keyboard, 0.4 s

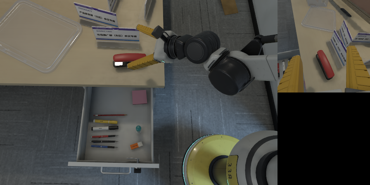R -24 615 391, -71 59 38, 24 -30 92, 111. Camera 1028, -1 94 34, 100 1 0

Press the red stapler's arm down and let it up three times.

esc
